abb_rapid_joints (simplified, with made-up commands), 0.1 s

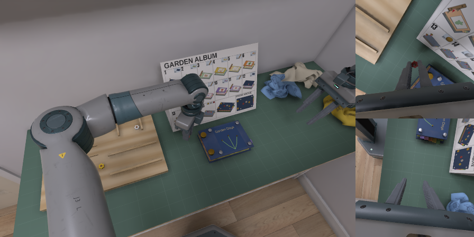R joints 74 82 -66 111 -76 92 -60, 469 -465 938, 0 26 -97, 100 0 0, 50. L joints 92 13 -96 97 91 -84 -53, 569 -22 867, 0 1 -100, 69 -72 0, 19. Torso joints 632. Base. Camera 223 143 1522, 54 -19 -82, -32 -95 1
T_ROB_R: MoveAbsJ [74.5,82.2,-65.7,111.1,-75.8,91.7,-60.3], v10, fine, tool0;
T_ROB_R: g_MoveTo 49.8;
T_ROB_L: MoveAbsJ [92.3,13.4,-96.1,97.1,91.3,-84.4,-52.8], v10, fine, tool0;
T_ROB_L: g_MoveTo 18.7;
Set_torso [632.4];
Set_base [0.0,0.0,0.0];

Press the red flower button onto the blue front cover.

T_ROB_R: MoveAbsJ [74.9,82.2,-66.0,111.2,-75.7,91.8,-60.2], v20, fine, tool0;
T_ROB_L: MoveAbsJ [92.8,4.2,-95.4,94.6,91.8,-84.5,-54.1], v400, fine, tool0;
T_ROB_L: g_MoveTo 0.0;
